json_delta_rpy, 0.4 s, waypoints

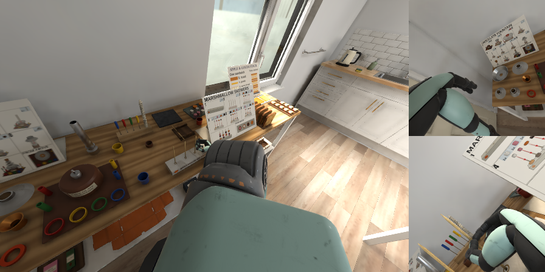R 211 -531 97, 89 43 18, 43 -90 3, 0, tips 16 32 90, 16 43 92, 5 37 55. L 414 145 519, 0 0 -100, -100 0 0, 81, tips 13 10 103, 18 -89 104, 3 -90 105. Base. Head -73 42. Camera 68 -80 617, 15 -71 -69, -95 -30 10

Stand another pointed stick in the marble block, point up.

{"right": {"position": {"x": -0.5, "y": 0.5, "z": -2.4}, "rotation": {"roll": 0.0, "pitch": -0.1, "yaw": 0.0}, "grip": 0.01, "thumb": {"thumb_x": -0.8, "thumb_y": 3.0, "thumb_z": -1.0}, "index": {"index_x": 0.8, "index_y": -2.8, "index_z": -1.7}, "middle": {"middle_x": -0.1, "middle_y": 0.0, "middle_z": 0.3}}, "left": {"position": {"x": -0.2, "y": 0.1, "z": 0.0}}}
